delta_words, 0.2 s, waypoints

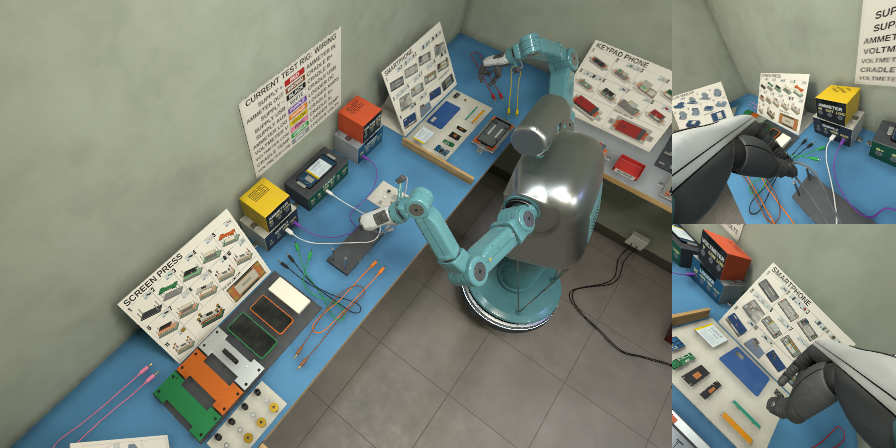R 591 1253 1456, -2 100 -3, -83 0 56, 11, tips 15 28 124, 15 65 125, 6 44 75. L 81 1198 755, -20 90 39, 90 1 44, 0, tips 15 -42 126, 17 -54 126, 7 -45 63. Base. Camera 1474, -1 85 53, 100 1 0

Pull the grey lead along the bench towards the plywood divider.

R left 1 down 1 near 1 tipaway 0 open 1t500500500i500501499m500500499 L left 9 up 35 near 7 ccw 1t502477491i504524490m500500500 B500501500
